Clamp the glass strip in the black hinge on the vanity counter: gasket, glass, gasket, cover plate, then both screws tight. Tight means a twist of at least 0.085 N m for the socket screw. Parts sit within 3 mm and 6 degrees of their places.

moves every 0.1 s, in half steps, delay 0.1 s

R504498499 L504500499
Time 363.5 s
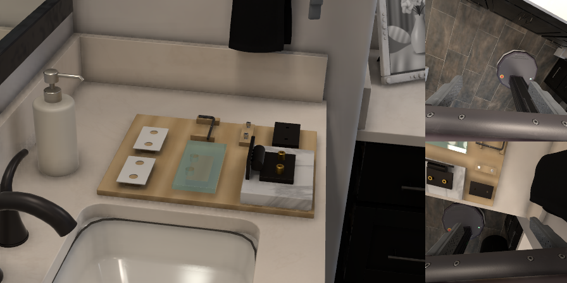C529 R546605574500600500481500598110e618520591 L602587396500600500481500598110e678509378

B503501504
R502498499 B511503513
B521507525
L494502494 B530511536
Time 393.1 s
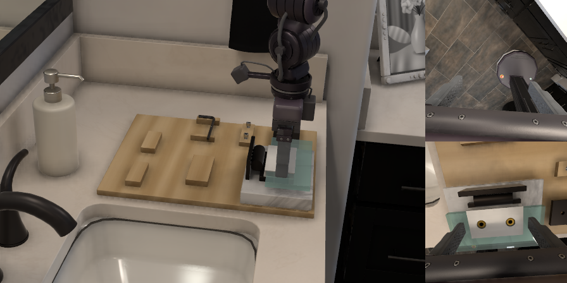C529 R536657521500600500513500599105e569533560 L603587350500600500448500586110e680509359

R504488499
R504472501
R505460515
R507458535
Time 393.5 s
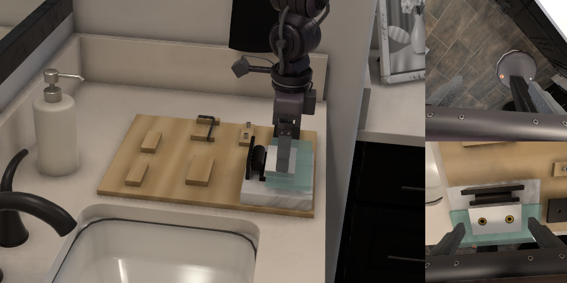C529 R536653522500600500513500599105e571531559 L603587350500600500448500586110e680509359

R512472563
R516492587
R517506598
R517516598
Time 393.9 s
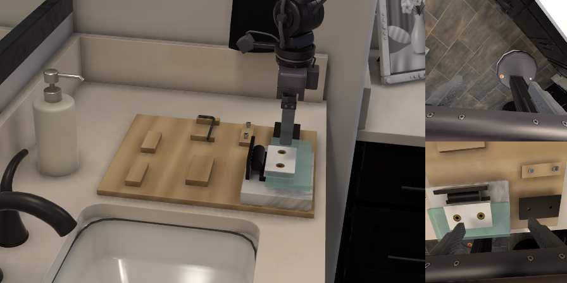C529 R539649537500600500513500599105e582522556 L603587350500600500448500586110e680509359

R515520586
R512520570
R509516548
R507512529
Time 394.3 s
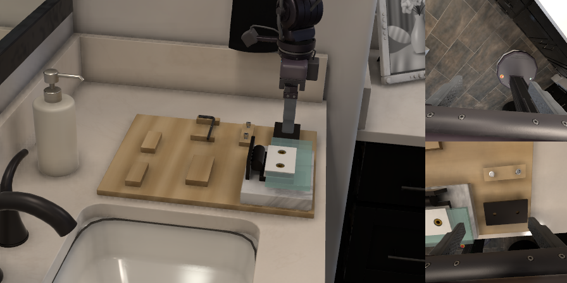C529 R541653555500600500513500599105e584521556 L603587350500600500448500586110e679509359

R506506517
R505502509
R503500503
R503500501
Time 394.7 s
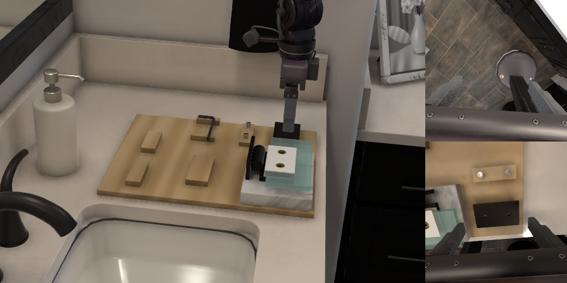C529 R542655558500600500513500599105e583522557 L603587350500600500448500586110e679509359

hold
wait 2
R500512500
R499526503
R501534502
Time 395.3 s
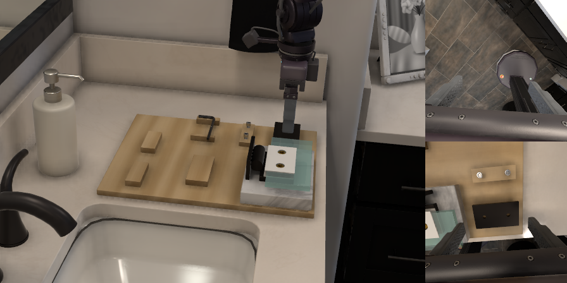C529 R542656559500600500513500599105e582523557 L603587350500600500448500586110e679509359

R501534502
R502528499
R502520499
R502510499
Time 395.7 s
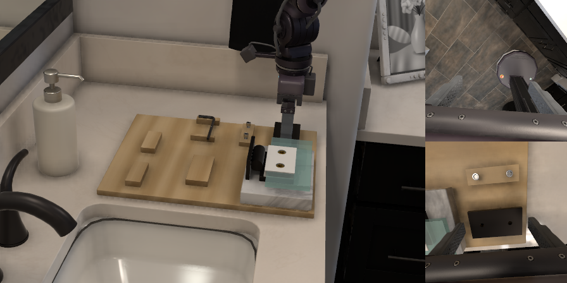C529 R541664559500600500513500599105e578528560 L603587350500600500448500586110e679509359

R504504499
R502502499
R502500499
hold
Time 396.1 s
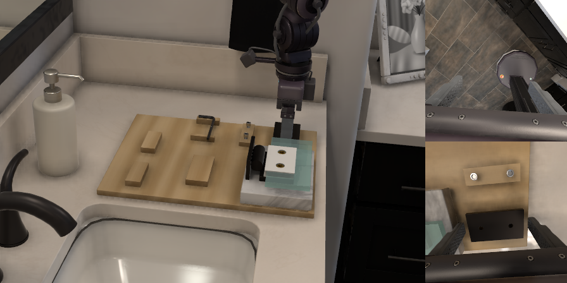C529 R541666559500600500513500599105e577529560 L603587350500600500448500586110e679509359

hold
R504498499498500501460
R504498499498500501460
R502498499501500502460
hold
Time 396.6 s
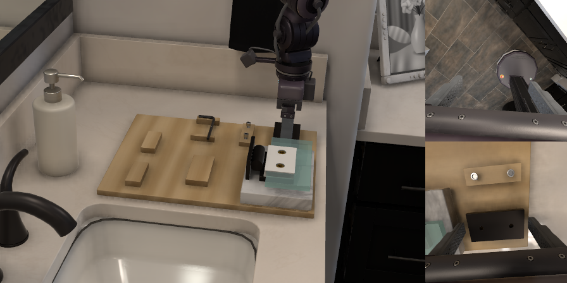C529 R541666559500600500513500599105e577529560 L603587350500600500448500586110e679509359

hold
R502498499500500500460
R502498499500500500490
R502498499500500500490
R504490501500500500490
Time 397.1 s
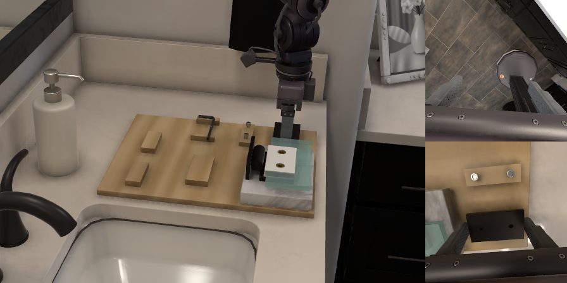C529 R541666559500600500513500599090e577529560 L603587350500600500448500586110e679509359

R504474501
R502456499
R501440497
R499434484
